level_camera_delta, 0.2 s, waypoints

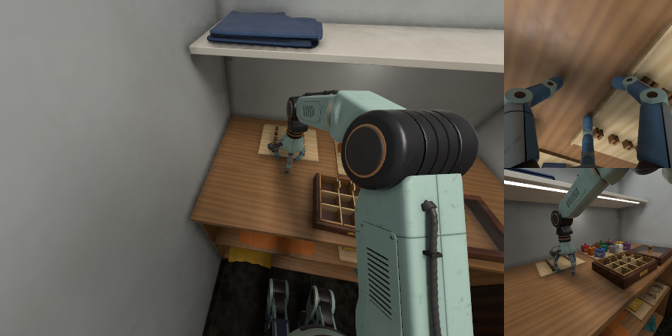R 152 545 474, 0 100 0, 17 0 99, 83, tips 0 -50 147, 43 24 147, -43 24 147. Base. Camera 565, 0 78 63, 100 0 0

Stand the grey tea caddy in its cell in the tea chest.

R505501521500500500501t500500500i500502500m500502500 B500500500
